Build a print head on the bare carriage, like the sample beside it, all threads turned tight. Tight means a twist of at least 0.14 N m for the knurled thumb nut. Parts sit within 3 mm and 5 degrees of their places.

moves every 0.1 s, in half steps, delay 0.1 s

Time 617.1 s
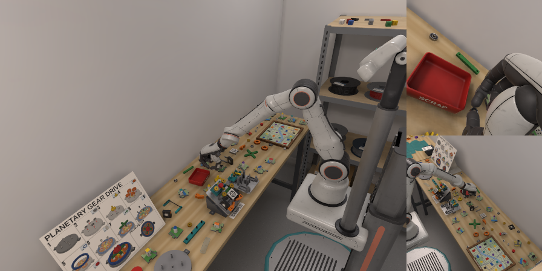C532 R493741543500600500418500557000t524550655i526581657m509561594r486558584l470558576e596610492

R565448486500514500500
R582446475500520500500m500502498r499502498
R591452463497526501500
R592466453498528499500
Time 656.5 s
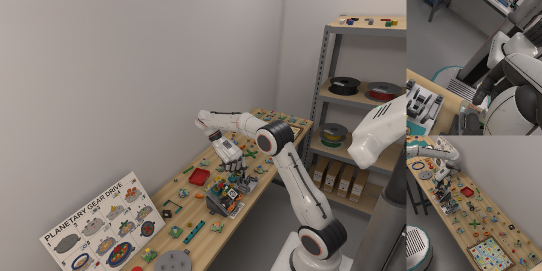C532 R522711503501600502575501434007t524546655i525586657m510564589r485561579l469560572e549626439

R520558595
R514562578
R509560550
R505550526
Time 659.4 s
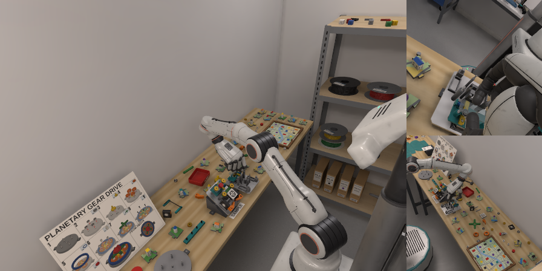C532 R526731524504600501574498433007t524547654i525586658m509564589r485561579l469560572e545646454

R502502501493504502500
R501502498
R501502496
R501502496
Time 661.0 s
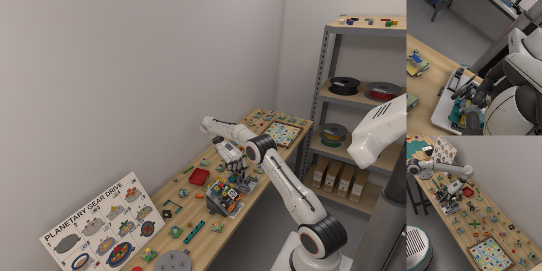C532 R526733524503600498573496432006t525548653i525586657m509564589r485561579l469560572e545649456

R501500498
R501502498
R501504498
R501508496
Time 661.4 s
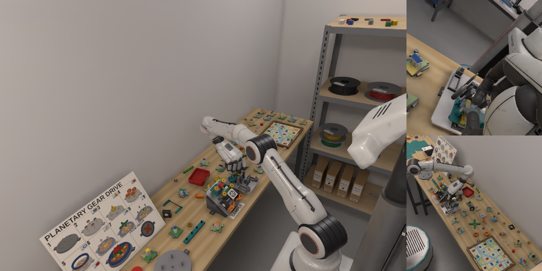C532 R526733524503600498573496432005t525548653i525586657m509564589r485561579l469560572e545649456

R501498498
hold
hold
hold
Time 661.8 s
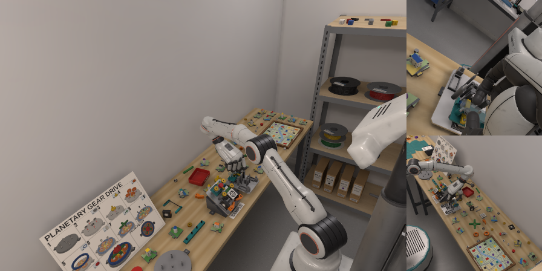C532 R526733524503600498573496432006t525548653i526586657m509564589r485561579l469560572e545649456

hold
hold
R501488498
R501480498
R501484498
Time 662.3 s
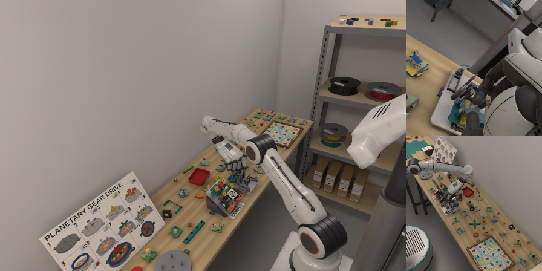C532 R526731524503600498573496432006t525548653i526586657m509564589r485561579l469560572e545648455

hold
hold
hold
R501498498500496496500
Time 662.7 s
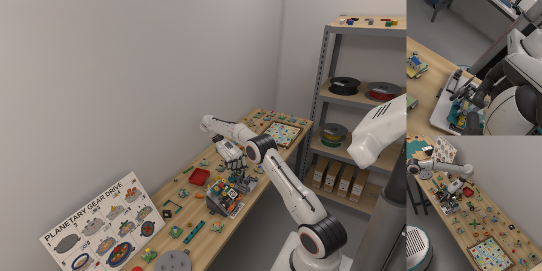C532 R526731524503600498573496432006t525548653i526586657m509564589r485561579l469560572e545648455

R501498498496492492500
R497500497495488490500t500503500i501494496
R498502499494486487500
R498500499494486487500
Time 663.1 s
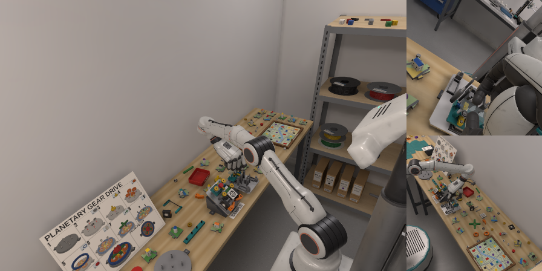C532 R526731524511599495578488439006t525547654i526585656m509564589r485561579l469560572e542653456

R501500498495490490500
R501500498498494495500
hold
hold
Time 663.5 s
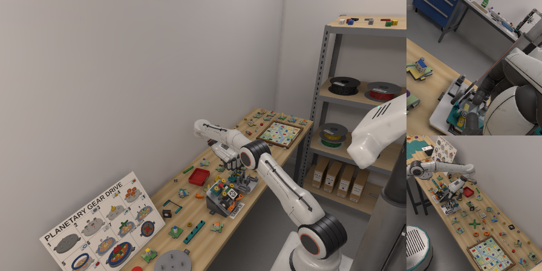C532 R526731524516599493581483443007t525547655i526585656m509564589r485561579l469560572e540656456

hold
hold
hold
R503498497
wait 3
R501496496502500501500
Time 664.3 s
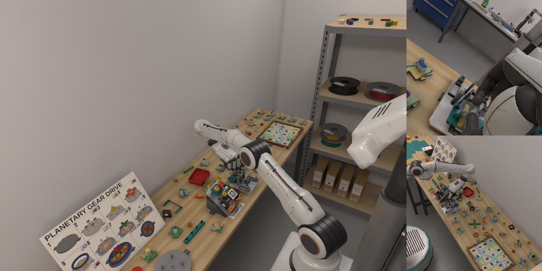C532 R526731524516599493581483443007t525547655i526585656m510564589r485561579l469560572e540655456

R502496494506500502500
R502500494507498503500
R501504496
R501504498502500501500t499505498i500495498
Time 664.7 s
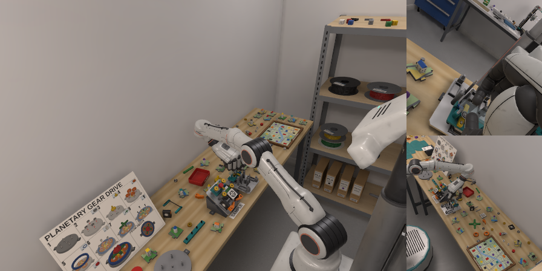C532 R526731523514599497581487443007t525547655i526585656m509564589r485561579l469560572e541651454

R501504498
R501504498
hold
hold
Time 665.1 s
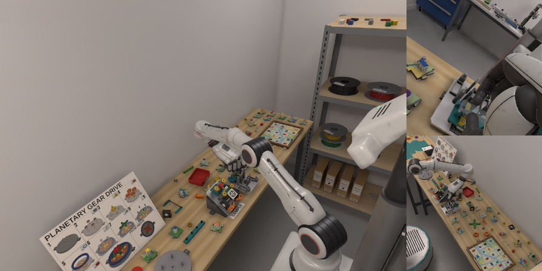C532 R526732524514599497581487443007t525547655i525585656m510564589r485561579l469560572e541652455

hold
hold
R501500498503502497500
R501502498
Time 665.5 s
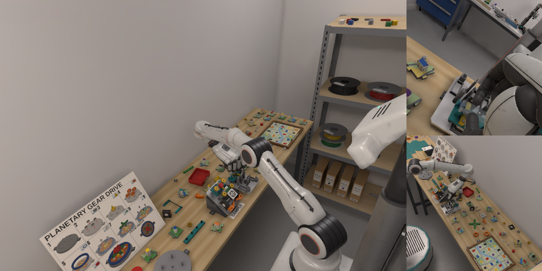C532 R526733524515599498581487442007t525547655i525585656m509564589r485561579l469560572e541652454

R501504496
R503504497
R501504498
R501506498
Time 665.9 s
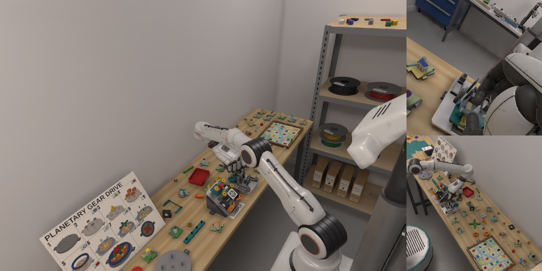C532 R526734524516599499580486442007t524547654i525585656m509564589r485561579l469560572e540652455

R501506496
R501508496
R501506498
R501504498
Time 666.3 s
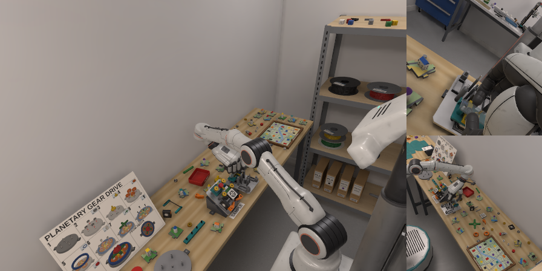C532 R526735524516599498580486442007t524547654i525585656m509564589r485561579l469560572e540653455

R501502496
R501502496
hold
R501498498
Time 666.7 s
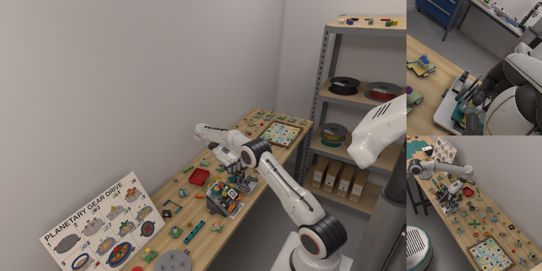C532 R526736524516599499580487442007t524547654i525585656m509564589r485561579l469560572e540653455

hold
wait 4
Rt500503499i501497499
Rt500501500i500499500
Rt500499500i500501500
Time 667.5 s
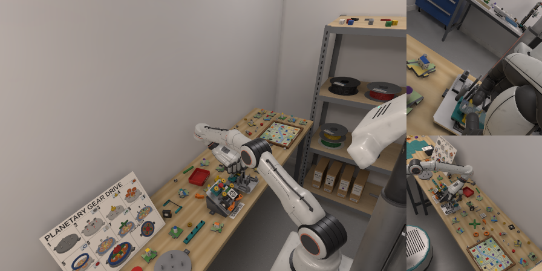C532 R526736524516599498580486442007t524547654i525585657m509564589r485561579l469560572e540653455

Rt500498500i500502500
Rt500497500i500503500
Rt500498500
Rm500498506r500498505l501498504
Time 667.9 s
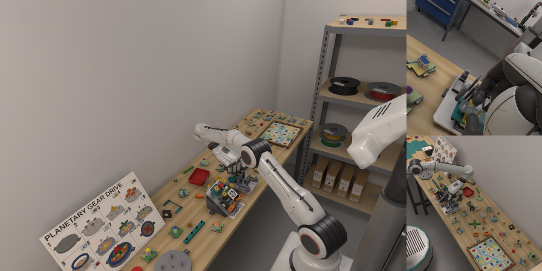C532 R526736524516599498580486442010t524544654i525588657m509564589r485561579l469560572e540653455

Rm500499508l500498504
R503496497t500501500m499500508r500497510l501497508
R503490497t500501500m499500508r500499506l500499505
R501484498m500499507r500500505l501500504
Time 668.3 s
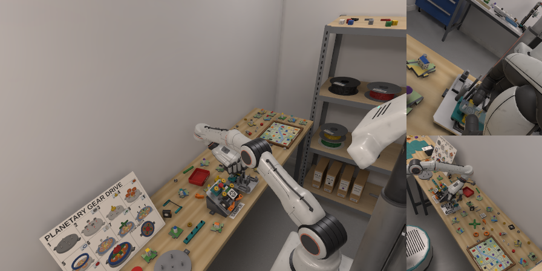C532 R526735524516599499580486442010t524544654i525588657m509563598r486558587l469556579e540652455

R501478498r500500503l501500502
R501474498m500500503r500500503l501500502
R501474498r500500503l500500502
R501478498r500499502l500500502
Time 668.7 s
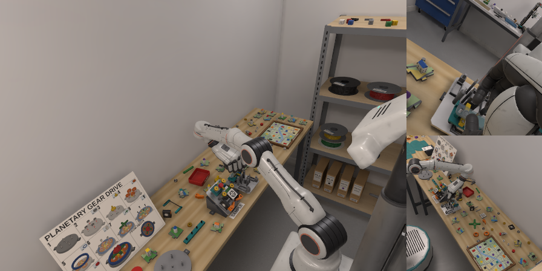C532 R526731524515599499580487442009t524544654i525588657m509562604r486558592l469556582e541651454

R501488498m500500501r500499502
Rl501499501
Rl501499501
hold
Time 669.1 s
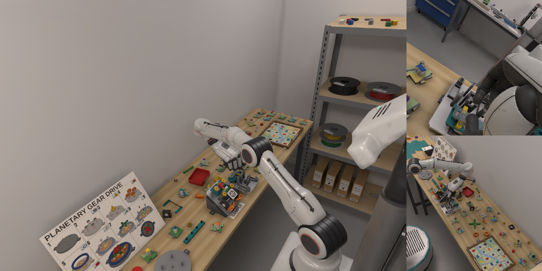C532 R526729524516599499580486442009t524544654i525588657m509562605r486557594l469556584e541650454

R500494496502496501500t500497500i499503499
R497484490499484502500
R487474484498468506500i499502500
R471470474495454507500
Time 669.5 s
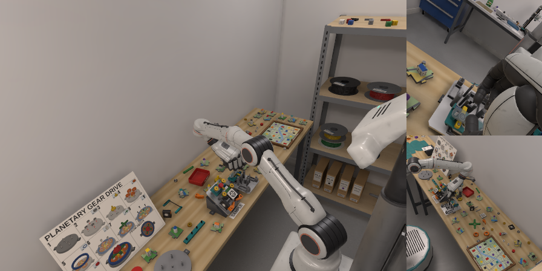C532 R525727523514599499585487449013t524542654i525591656m509562605r486557594l470555584e541644450

R458470465493444506500
R445476464493440506500
R435482467493440508500
R428488469492440505500
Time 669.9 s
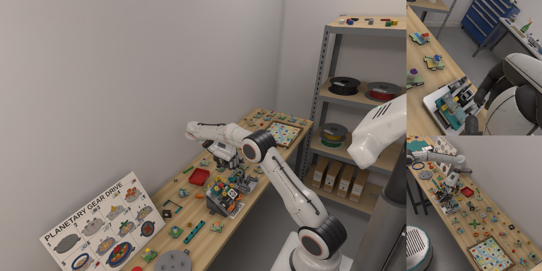C532 R514722516509600499599491490014t524542654i524591657m509562605r486557594l470555584e539632437

R425492467490440505500
R423500467490442503500
R423506465490442503500
R426512459490440503500
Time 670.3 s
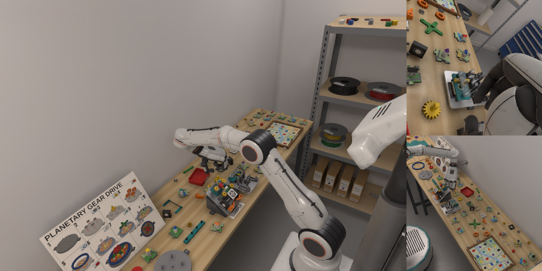C532 R497721509508600495593494536014t524542654i524591657m509562605r486557594l470555584e536627428

R431518455490440503500
R441530448491442501500
R454538446492444499500
R470544455492452499500
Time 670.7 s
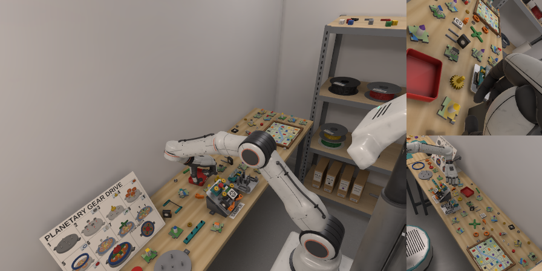C532 R483727498512599492567498574014t524542654i524591657m509562605r486557594l470555584e535623420

R484542468494462500500
R495526485497482501500
hold
hold
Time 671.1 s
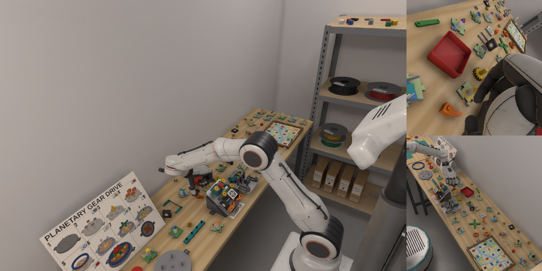C532 R479734492516598491549500587014t524542654i524591657m509562605r486557594l470555584e535622417

R502496501499500502500
R502498501
hold
hold
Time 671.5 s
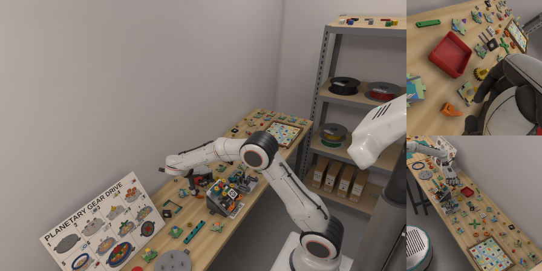C532 R479734492515599491549501587014t524542654i524591657m509562605r486557594l470555584e535622417

hold
R504498501
hold
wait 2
R491518507500498500500
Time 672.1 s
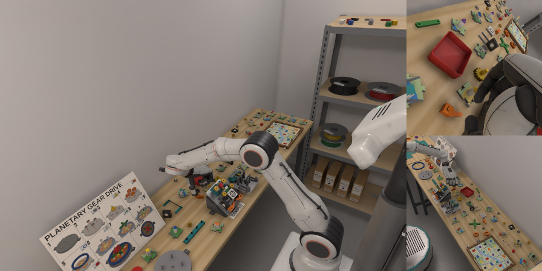C532 R479734493515599491549501587014t524542654i524591657m509562605r486557594l470555584e535622417

R480536514
R478552513500498500500
R486554508
R495546502
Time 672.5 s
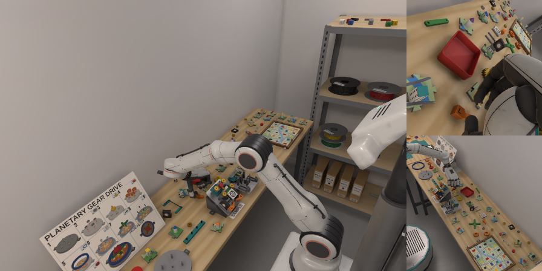C532 R475743495515598491548501588014t524542654i524591657m509562605r486557594l470555584e529628421

R500530500
R503514499
hold
hold
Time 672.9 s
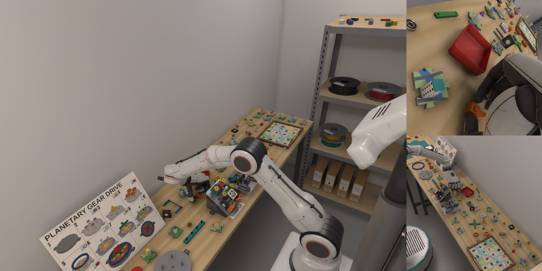C532 R475749495515598491548501588014t524542654i524591657m509562605r486557594l470555584e528630422

hold
Rt500504500i500497500
Rt500507500i501495500
Rt500506500i501495500
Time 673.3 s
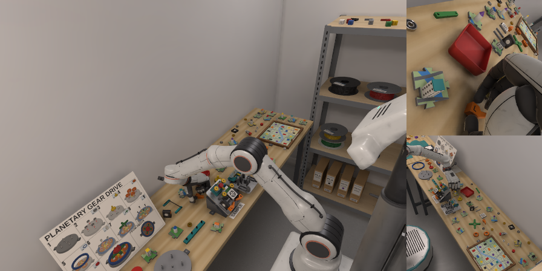C532 R475749495515599491547501588009t524545654i525589657m509562605r486557594l470555584e528630422

Ri501495500
Ri500495500
Rt500497500i500499499
Rt500500499i500498498m500500499r500500498l501500499
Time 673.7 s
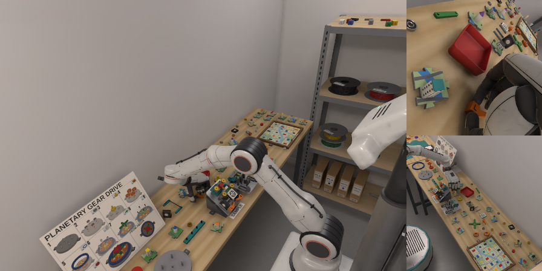C532 R475749495515599491547501588005t524547655i525585657m509562605r486557594l470555584e528630422

Rt501503498i501497498m500499495r500500496l501500496
Ri501495498r500500496
Rm500500495r500500496l501501496
Rt500505498i500495498m500500495r500500496l501501496
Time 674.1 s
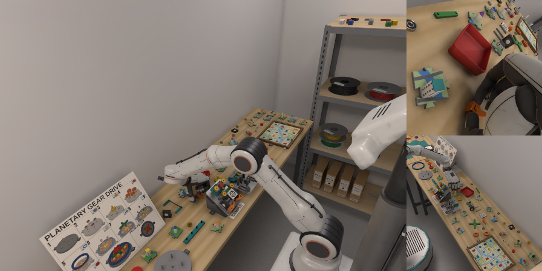C532 R475749495515599491547501588004t525547654i526583656m509561600r486557590l470556580e528630422

R500492500t500505499r500501496
R500484500m500500496r500501496l500501497
R502476501m500500496r500501496l500501497
R503474499t501505498i501494498m500500496r500501496l500501497
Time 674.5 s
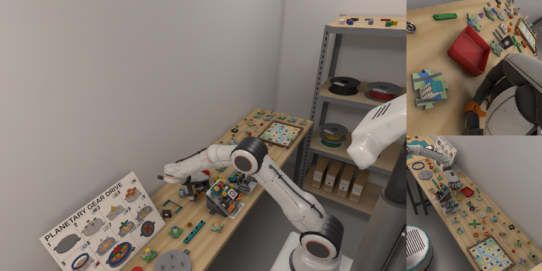C532 R475746495515599491547501588003t524548654i526583656m509562595r486557585l470557576e529629421

R503472499m500500496r500501496l500501497
R503474499
R502484501m500502498r499502498l500501498
hold
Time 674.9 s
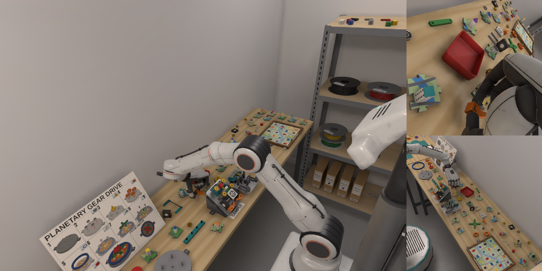C532 R475741495515599491547501588004t525548654i526583656m509562590r486559581l469559573e530627420

hold
R503498499m500501499r500502499
hold
hold
R508472507500490500500
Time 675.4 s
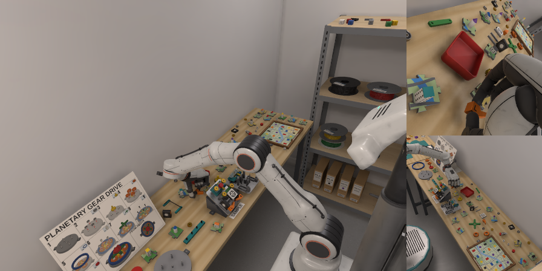C532 R475741495515599491547501588005t525548654i526583656m509564589r486561580l469559572e530627420

R518444520500480500500
R540424536500468500500
R560422550500456500500
R581426552499448502500
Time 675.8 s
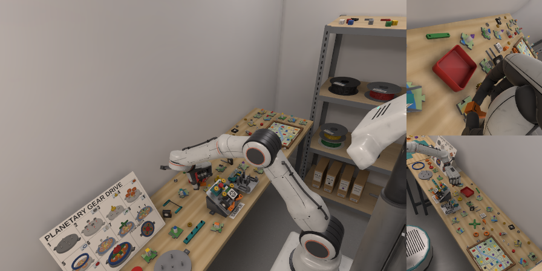C532 R483727503517598495525500597005t525548654i526583656m509564589r486561580l469559572e543617417

R596440545500444500500
R611460529500442500500
R615476513500442500500
R599488499501450503500
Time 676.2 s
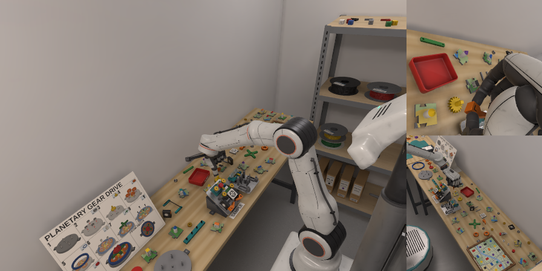C532 R506718511518598502481501598005t525548654i526583656m509564589r486561580l469559572e565606408

R579498489501460503500
R571502486500466500500
R565504486498470499500
R552506485498474499500
